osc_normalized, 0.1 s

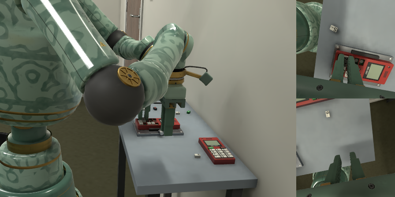R 358 -208 879, 1 -1 -100, 1 -100 1, 20. L 342 29 821, 0 7 -100, 100 1 0, 9. Base. Camera 160 -924 1196, 19 93 -31, 98 -18 6

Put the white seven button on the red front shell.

[0.000, 0.000, 0.000, 0.000, 0.000, 0.000, 0.64, 0.000, 0.000, 0.000, 0.000, 0.000, 0.000, 0.56, 0.000, 0.000, 0.000]
